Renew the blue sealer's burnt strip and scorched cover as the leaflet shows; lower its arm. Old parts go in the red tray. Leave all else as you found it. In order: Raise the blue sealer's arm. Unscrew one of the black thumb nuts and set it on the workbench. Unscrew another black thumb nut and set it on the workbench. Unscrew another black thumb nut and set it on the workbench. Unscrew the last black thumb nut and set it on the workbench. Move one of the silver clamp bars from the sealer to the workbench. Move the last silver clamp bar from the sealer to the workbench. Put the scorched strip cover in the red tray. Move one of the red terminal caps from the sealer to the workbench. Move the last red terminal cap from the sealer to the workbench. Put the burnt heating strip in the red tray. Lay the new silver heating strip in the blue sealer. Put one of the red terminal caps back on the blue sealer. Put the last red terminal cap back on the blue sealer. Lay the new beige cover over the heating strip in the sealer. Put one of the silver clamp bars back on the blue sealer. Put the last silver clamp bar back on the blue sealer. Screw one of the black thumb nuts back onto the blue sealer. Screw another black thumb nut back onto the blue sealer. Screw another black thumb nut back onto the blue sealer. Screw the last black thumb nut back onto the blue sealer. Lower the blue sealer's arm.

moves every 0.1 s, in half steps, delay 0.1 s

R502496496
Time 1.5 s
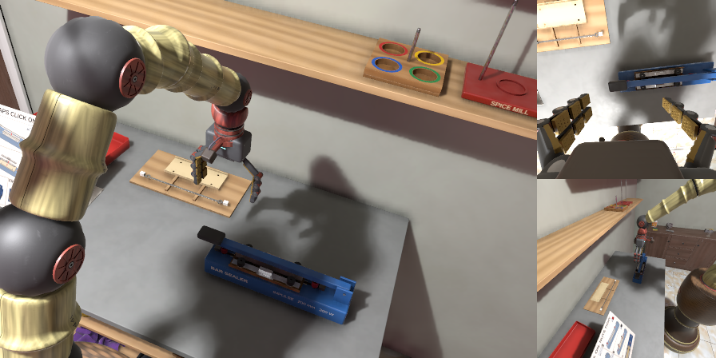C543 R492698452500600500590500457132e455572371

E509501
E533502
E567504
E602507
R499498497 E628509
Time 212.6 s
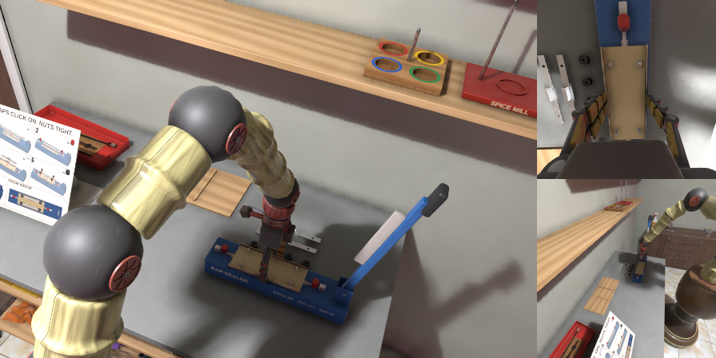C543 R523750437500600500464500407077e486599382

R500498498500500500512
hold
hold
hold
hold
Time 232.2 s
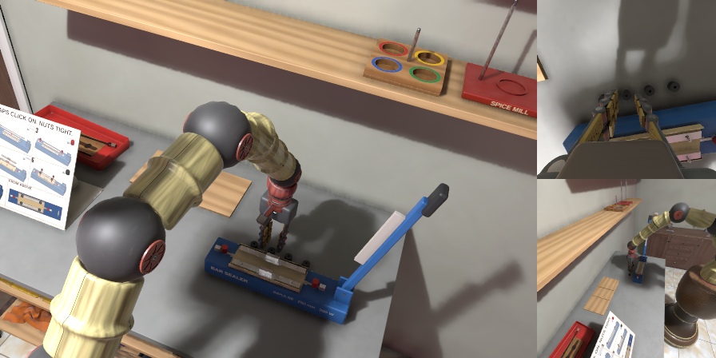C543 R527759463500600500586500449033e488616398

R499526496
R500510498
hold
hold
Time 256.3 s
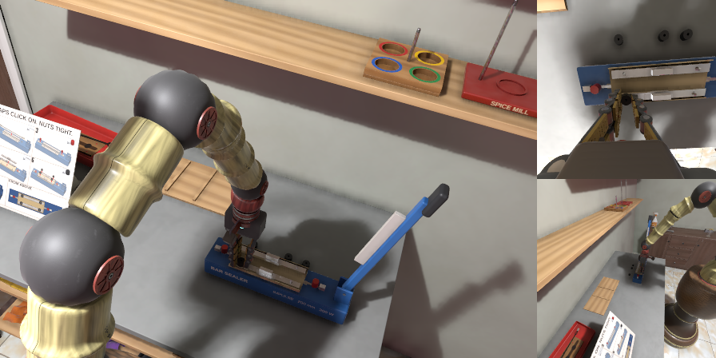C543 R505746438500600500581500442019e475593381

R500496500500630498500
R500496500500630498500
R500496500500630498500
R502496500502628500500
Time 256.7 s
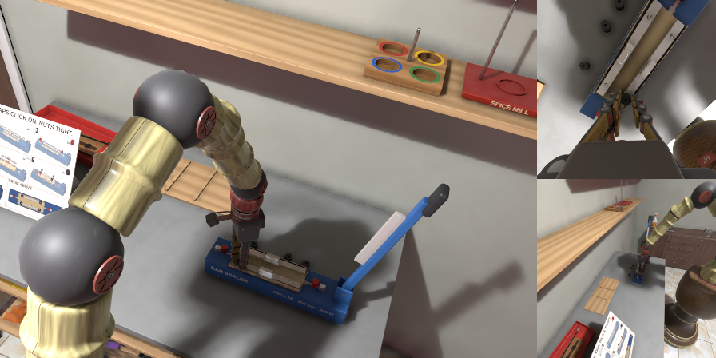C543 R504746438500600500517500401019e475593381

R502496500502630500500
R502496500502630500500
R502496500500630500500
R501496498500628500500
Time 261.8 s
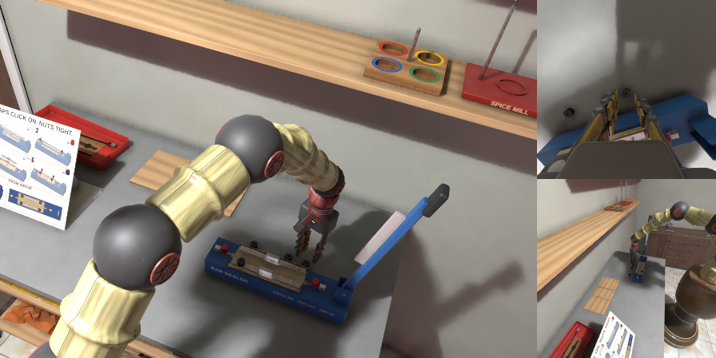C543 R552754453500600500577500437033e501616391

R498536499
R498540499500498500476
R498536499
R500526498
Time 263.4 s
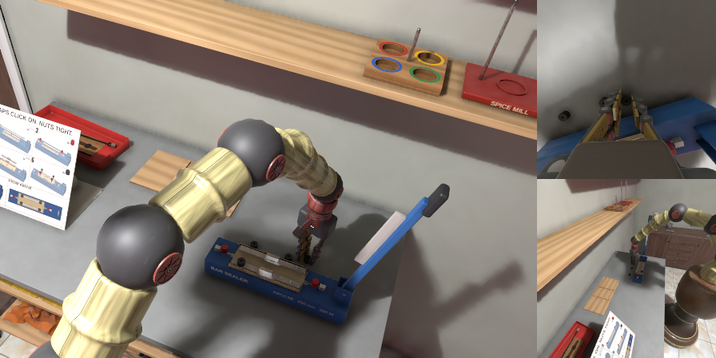C543 R552756453500600500578500437019e502618392

R490400486498450500500
R488424482498418500500
R484456477498396500500
R484484475498384500500
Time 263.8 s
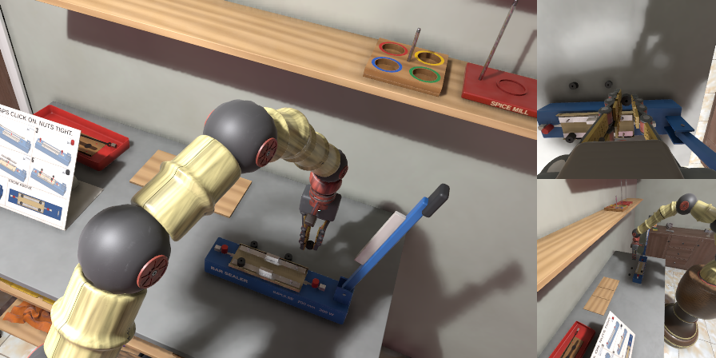C543 R550739449500600500599500483019e497605385

R486494475500384500500
R485498473500384500500
R483496473500384500500
R483496473500384500500
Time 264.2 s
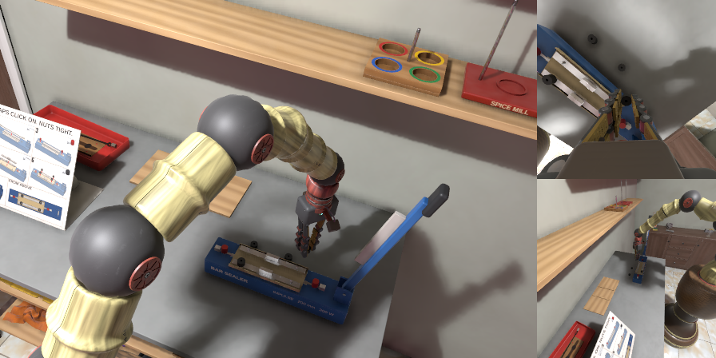C543 R547739444500600500580500560019e495601382

R484496475500384500500
R483498473498382500500
R484496475500384500500
R484502477500392500500
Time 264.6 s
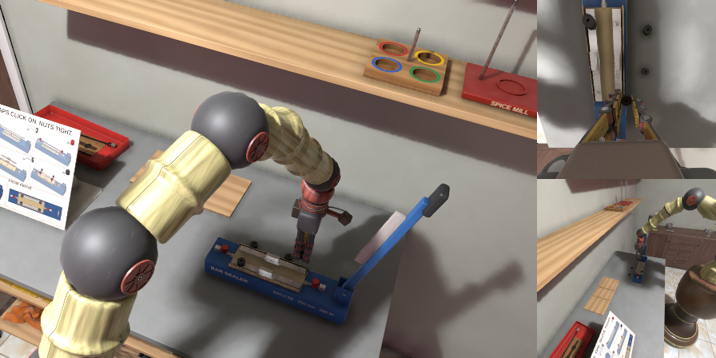C543 R544738440500600500522500598019e494599380

R487508479500404500500
R490516486500438500500
R496520493500470500500
R497516497
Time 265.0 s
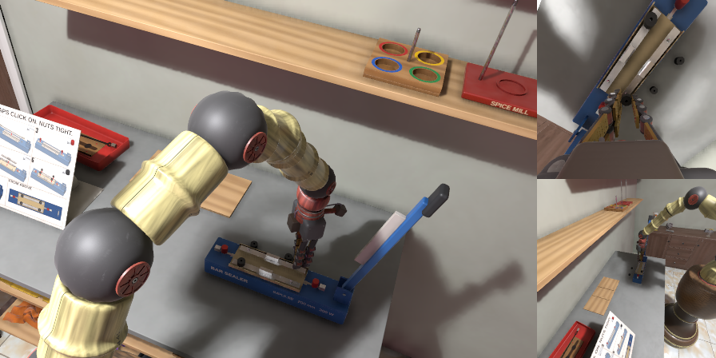C543 R542742437500600500467500594019e493599379

hold
R498496499
hold
hold
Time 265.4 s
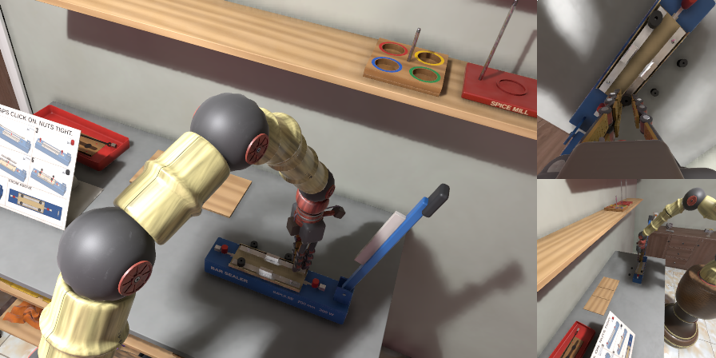C543 R542743437500600500466500594019e493600379

hold
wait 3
R498498499
R498500499
R498506499
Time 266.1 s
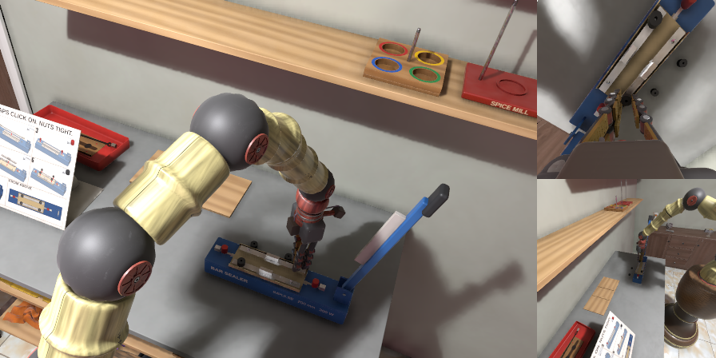C543 R542743437500600500466500594019e493600379

R498508499
R500510498
R500508498
R500504498
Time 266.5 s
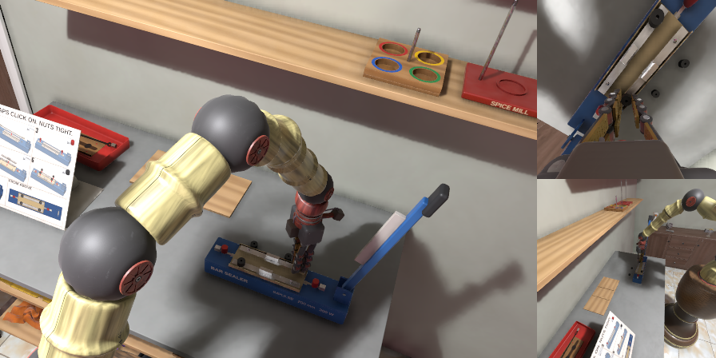C543 R542745437500600500466500594019e494601380

hold
hold
R500498500500548500500
R500498500500598500500
R500498500502628500500
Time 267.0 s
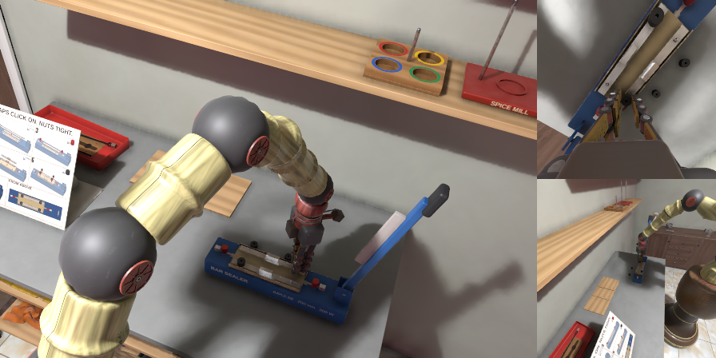C543 R542745437500600500485500599019e494601380

R500498500500630500500
R500498500500630500500
R500498500500630500500
R500498500500630500500
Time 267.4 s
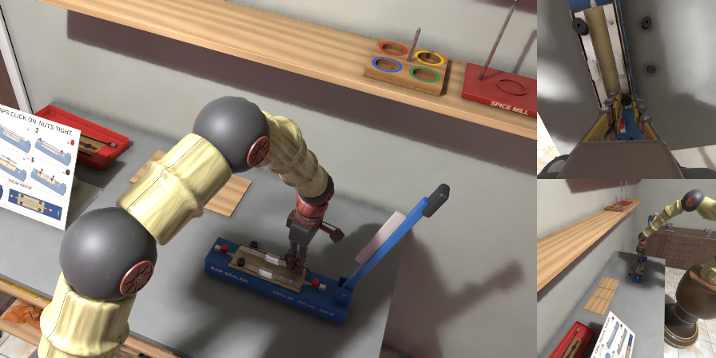C543 R542745437500600500567500574019e494601380

R500498500500630500500
R500498500500630500500
R500498500500630500500
R500498500500628500500
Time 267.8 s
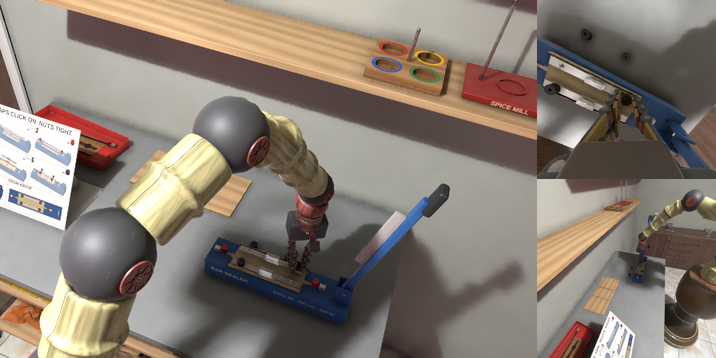C543 R542745437500600500600500505019e494601380

R500498500500628500500
R500498500500630500500
R500498500500630500500
R500498500500630500500
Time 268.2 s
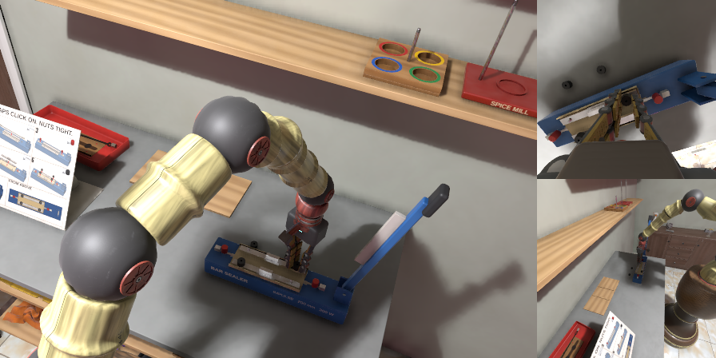C543 R542746437500600500567500426019e494601380

R500498500500630500500
R500498500500630500500
R500498500500630500500
R500498500500630500500
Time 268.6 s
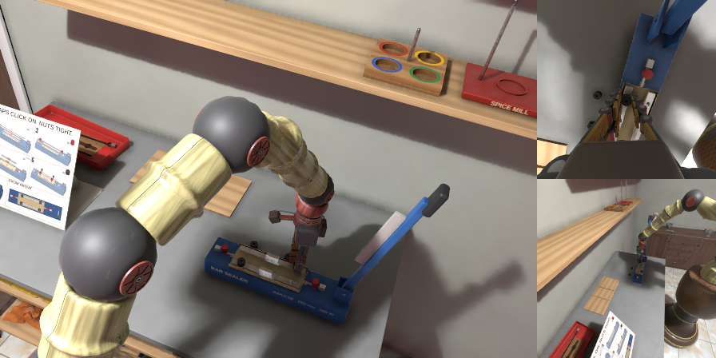C543 R542746437500600500473500404019e494601380

R500498500500630500500
R500498500500630500500
R500498500498628500510
R500498500498618500508
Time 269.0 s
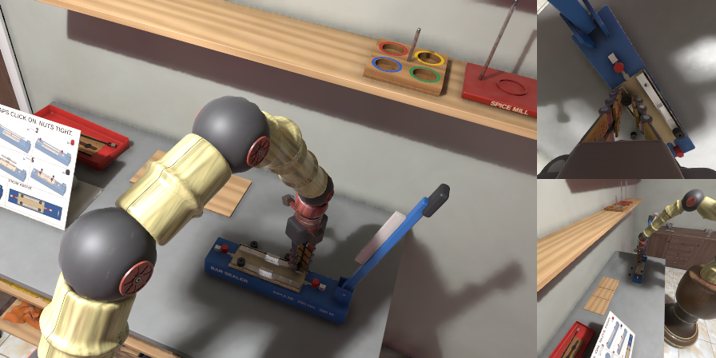C543 R542746437500600501413500450019e494601380

R500498500500600500500
R500498500500562500500
R500498498500526500500
hold
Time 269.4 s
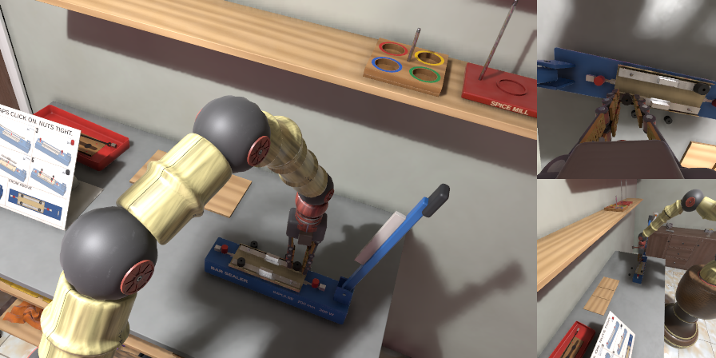C543 R542746437500600500401500517027e495601381

R497496497
hold
hold
hold
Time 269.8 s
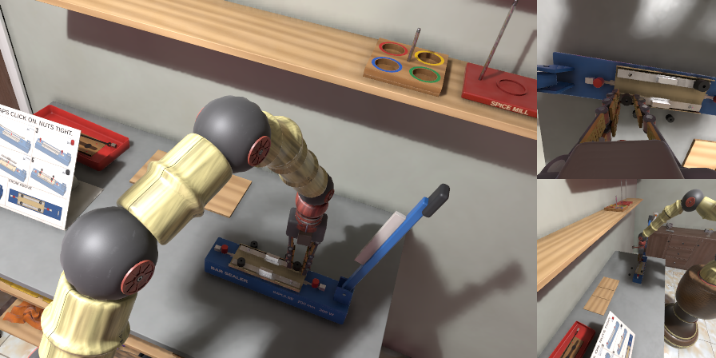C543 R542746437500600500402500518027e494601380

R500496498500450500500
R500496498500400500500
R498496499500374500500
R498498499502372500500
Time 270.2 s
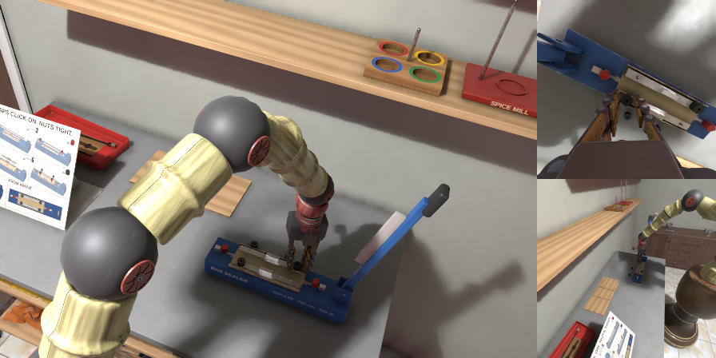C543 R542746437500600500403500475027e494601380

R498498499502372500500
R500496498500370500500
R500496498500370500500
R500496500500372500500
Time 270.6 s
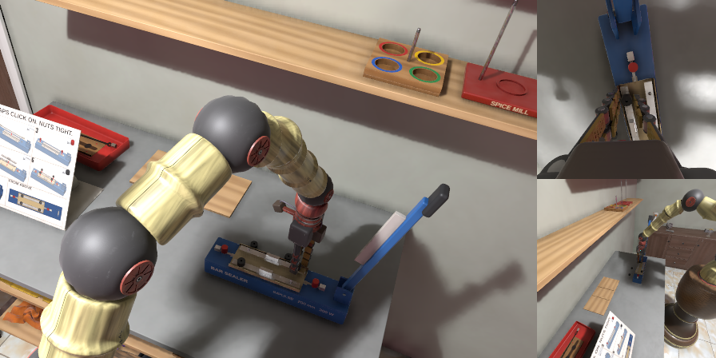C543 R542746437500600500459500409027e494601380

R498498499500372500500
R498496499500372500500
R498496499500370500500
R500496498500370500500
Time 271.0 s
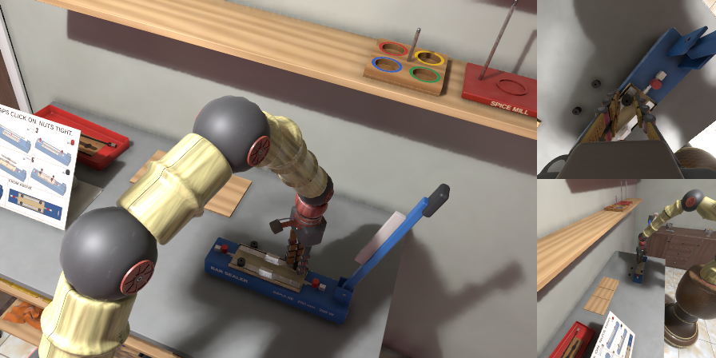C543 R542746437500600500544500410027e494601380

R500496498500372500500
R500498498500372500500
R500496498500372500500
R500496498500370500500
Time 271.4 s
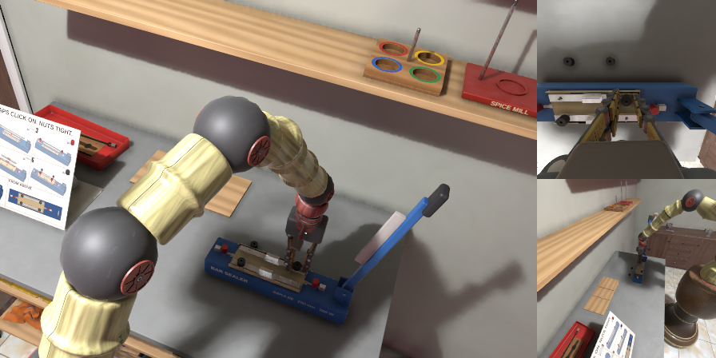C543 R542746437500600500599500489027e494601380

R498496499502370500500
R498498499502372500500
R498498499500372500500
R500496500500372500500
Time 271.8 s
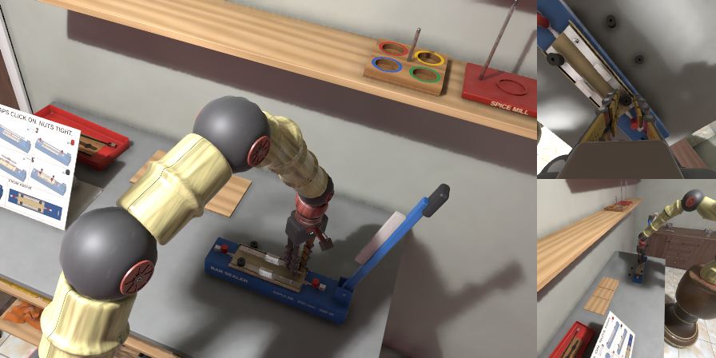C543 R542746437500600500578500562027e494601380

R500496500500370500500
R500496498502374500482
R497496497502384500500
R498496499500400500500
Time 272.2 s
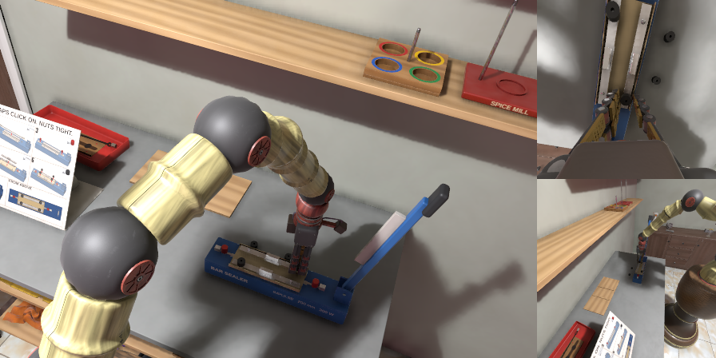C543 R542746437500600500493500600027e494601380

R498496499500438500500
R500498500500474500500
R500498498
hold
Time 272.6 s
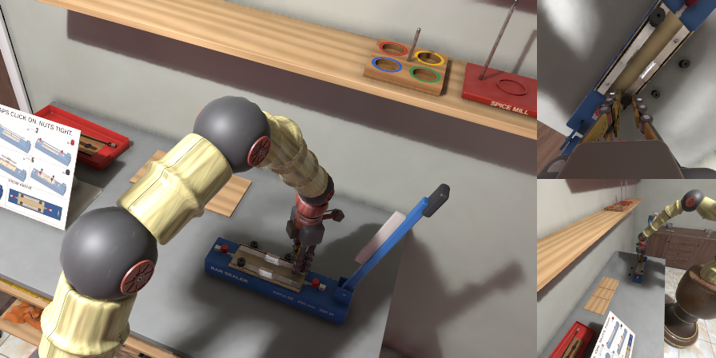C543 R542746437500600500465500594020e494601380

hold
hold
hold
R500496498500550498500
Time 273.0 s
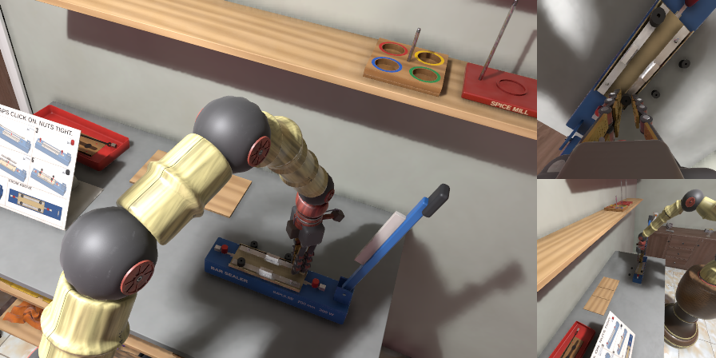C543 R542746437500600500465500594019e494601380

R500496498500600498500
R500496498500628500500
R498496499500628500500
R498496499500628500500
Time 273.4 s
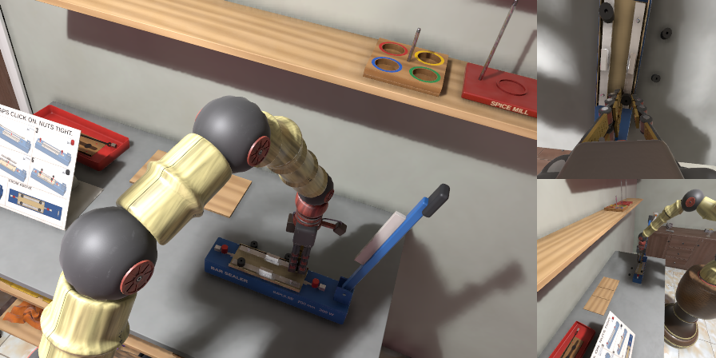C543 R542746437500600500540500592019e494601380

R498496499500628500500
R498496499500628500500
R498496499500630500500
R498496500500630500500
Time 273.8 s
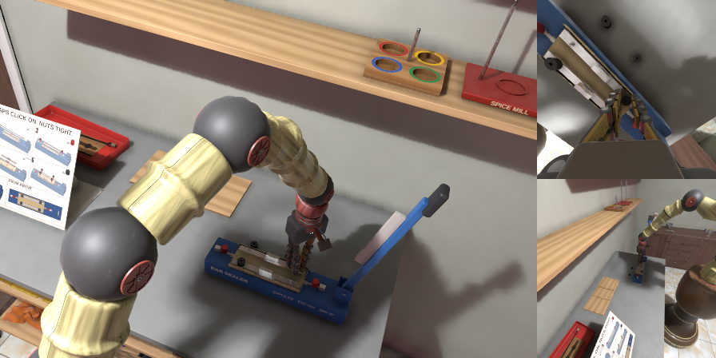C543 R542746437500600500593500538019e494601380

R498496500500630500500
R498496500500628500500
R498496500500628500500
R498496500500628500500
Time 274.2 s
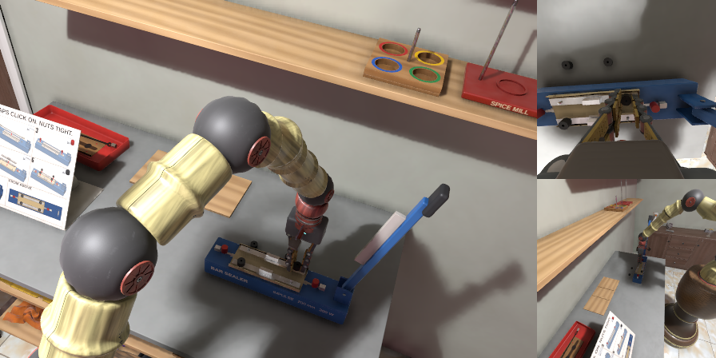C543 R542746437500600500582500442019e494601380

R500496500500630500500
R500496502500630498500
R500496502500630498500
R500496502500628498500
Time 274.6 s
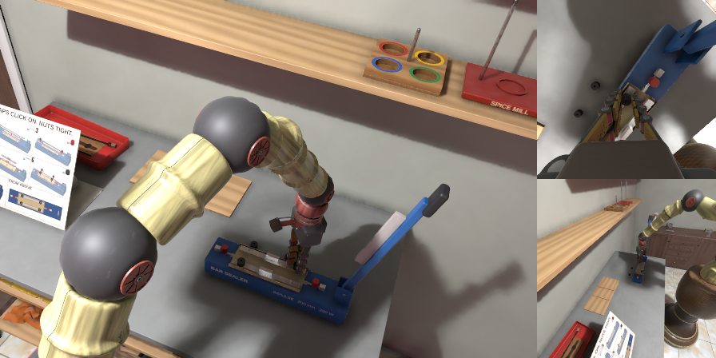C543 R542746437500600500517500401019e494601380

R500496500501628498500
R500496500501628498500
R500496500500630498500
R502496500500630500500
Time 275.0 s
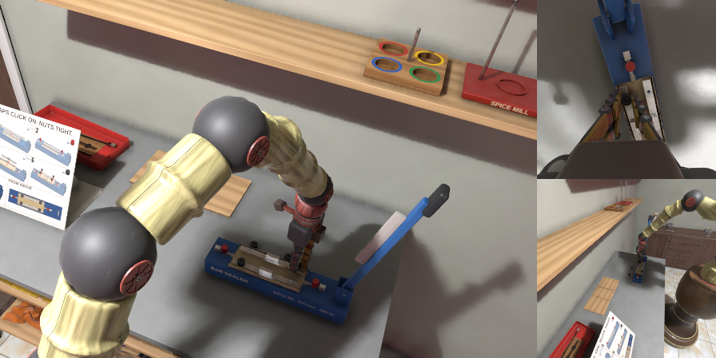C543 R542746437500600500434500425019e494601380

R502496500500626500510
R502496500500616498508
R502496500500600498500
R502496500500562500500
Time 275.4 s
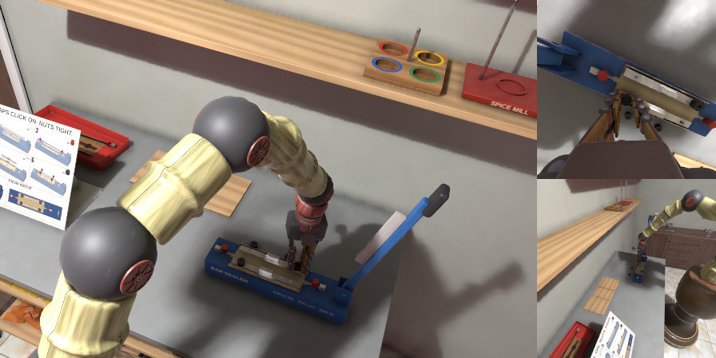C543 R542746437500600500400500499022e494602381

R499498496500526500500
R497498497
hold
hold
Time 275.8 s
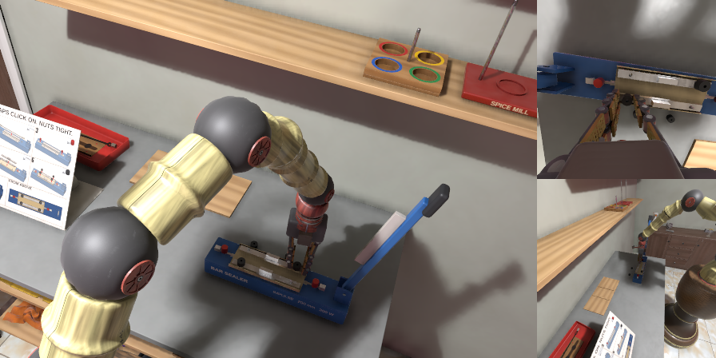C543 R542746437500600500402500518027e494602381

hold
hold
R500496498502450500500
R500496498502400500500
R498496499500374500500
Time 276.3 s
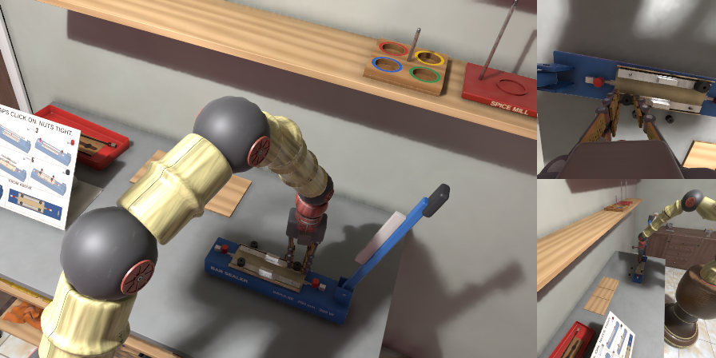C543 R542746437500600500400500508027e494601380

R498496499500372500500
R498496499500370500500
R500496498500370500500
R500496498500372500500
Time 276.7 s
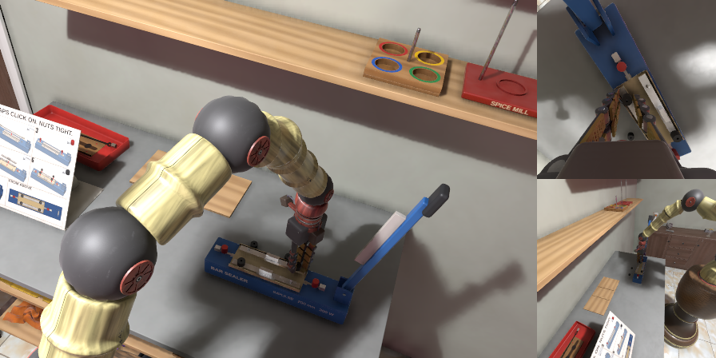C543 R542746437500600500440500420027e494601380

R500496498500372500500
R500498498500372500500
R498498499500372500500
R498496499500372500500
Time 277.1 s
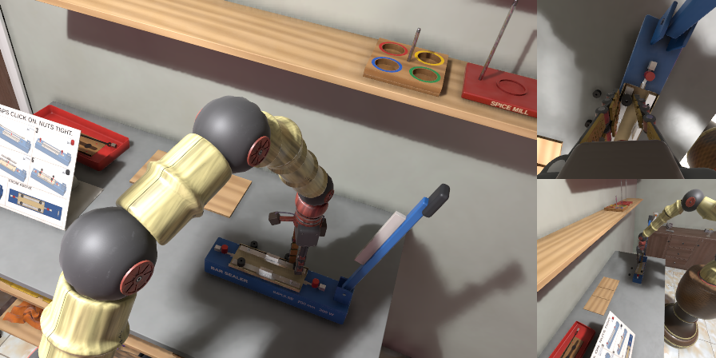C543 R542746437500600500513500401027e494601380

R498496499500370500500
R500496498500370500500
R500498498500370500500
R500496498500372500500
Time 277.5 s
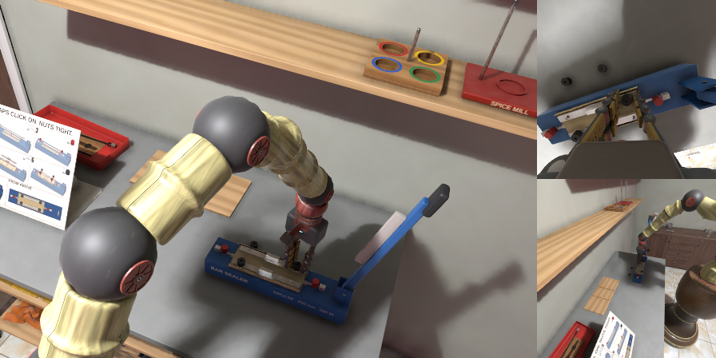C543 R542746437500600500585500448027e494601380

R498496499500372500500
R498496500500372500500
R500498498500370500500
R500498498502370500500
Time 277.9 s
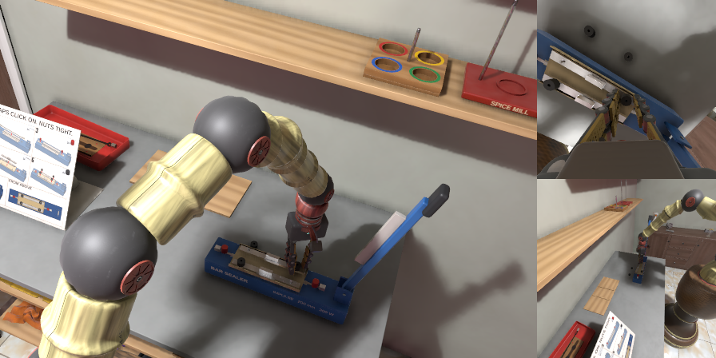C543 R542746437500600500594500533027e494601380

R500496498502372500500
R498496499500372500500
R498496499500374500482
R498498499500382500500
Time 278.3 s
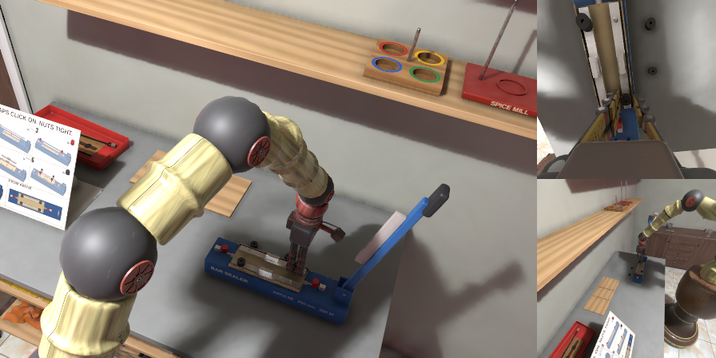C543 R542746437500600500523500597027e494601380

R500496498500400500500
R500496498500438500500
hold
hold
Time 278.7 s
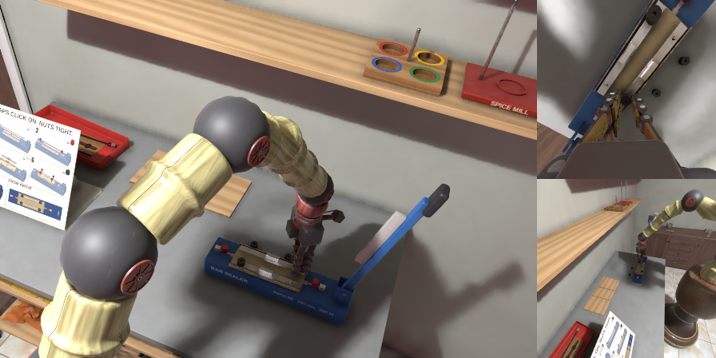C543 R542746437500600500467500594020e494602381

hold
hold
hold
R498496499500550500500
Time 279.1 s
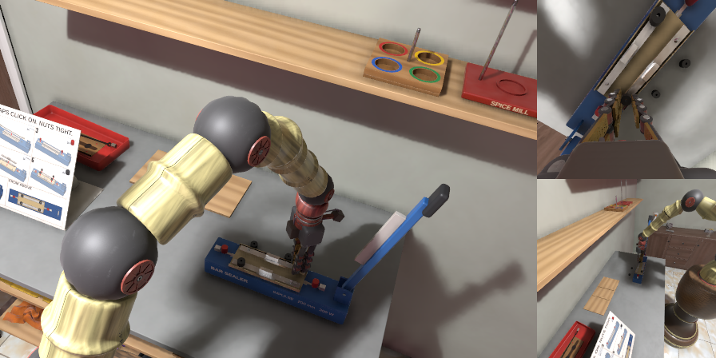C543 R542746437500600500466500594019e494601380

R498496499500598500500
R498496499500626500500
R498496499500628500500
R498496499500630500500
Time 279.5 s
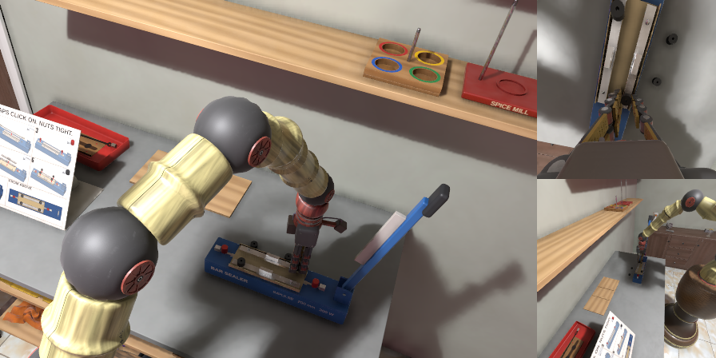C543 R542746437500600500529500596019e494601380

R498496499500628500500
R498496499500628500500
R498496500500628500500
R498496500500630500500
